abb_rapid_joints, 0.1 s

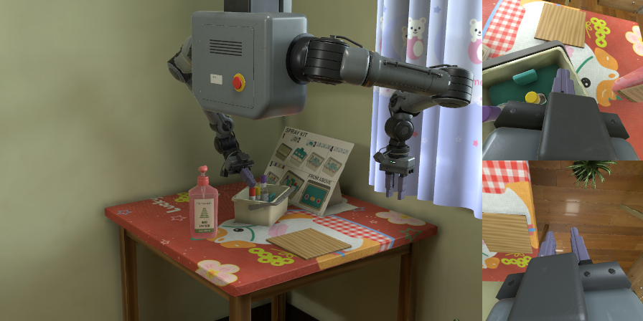R joints 77 37 -100 101 -74 -14 144, 441 -179 212, 0 0 -100, 15 -99 0, 29. L joints 62 68 -118 76 -25 56 12, 339 380 145, -7 -82 -57, -100 9 -1, 0. Torso joints 570. Base. Camera -1212 -1383 815, 63 74 -24, 76 -65 0
T_ROB_R: MoveAbsJ [76.9,36.8,-100.5,100.6,-73.7,-13.9,144.0], vmax, fine, tool0;
T_ROB_R: g_MoveTo 29.5;
T_ROB_L: MoveAbsJ [62.4,67.9,-117.8,76.4,-25.4,55.8,12.0], vmax, fine, tool0;
T_ROB_L: g_MoveTo 0.0;
Set_torso [569.6];
Set_base [0.0,0.0,0.0];

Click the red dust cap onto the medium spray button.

T_ROB_R: MoveAbsJ [76.9,37.1,-100.5,100.9,-73.8,-13.9,144.1], vmax, fine, tool0;
T_ROB_L: MoveAbsJ [61.7,67.7,-117.9,76.7,-25.0,54.1,12.3], vmax, fine, tool0;
T_ROB_L: g_MoveTo 0.2;
Set_torso [568.8];
Set_base [-0.1,0.0,0.0];
